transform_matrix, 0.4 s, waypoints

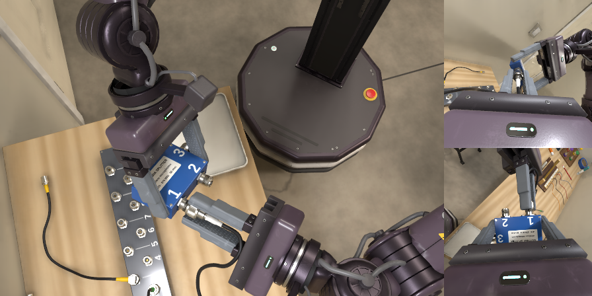R 637 -75 329, 38 50 -78, 91 -4 42, 89. L 662 -37 337, 0 -100 -8, -77 -6 64, 19. Camera 725 31 895, -26 -14 -96, -48 88 0
right matrix: -0.177 0.907 0.382 0.637 0.868 -0.039 0.496 -0.075 0.464 0.419 -0.780 0.329; gripper: 0.089
left matrix: 0.639 -0.769 0.004 0.662 -0.061 -0.055 -0.997 -0.037 0.767 0.636 -0.082 0.337; gripper: 0.019

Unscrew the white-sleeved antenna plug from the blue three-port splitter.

right matrix: -0.178 0.907 0.382 0.638 0.868 -0.038 0.494 -0.075 0.463 0.420 -0.781 0.330; gripper: 0.070
left matrix: 0.829 -0.559 -0.003 0.662 -0.051 -0.070 -0.996 -0.038 0.556 0.826 -0.086 0.337; gripper: 0.000
